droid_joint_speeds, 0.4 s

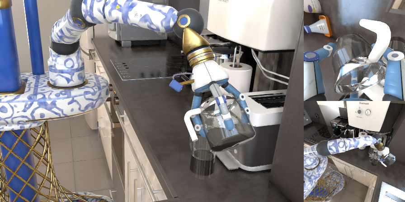R joints 83 61 53 52 -64 52 -108, 393 -681 184, 19 -56 -81, 36 80 -47, 97, tips 0 -59 147, 48 27 146, -48 28 146. Torso joints 589. Camera 54 -1245 495, 26 89 -38, 96 -27 2

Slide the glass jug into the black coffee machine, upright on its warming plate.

[0.03, -0.03, 0.01, 0.05, 0.01, 0.00, 0.01, 0.42, 0.000, 0.000, 0.000, 0.000, 0.000, 0.000, 0.000, 0.000, 0.000, 0.000]
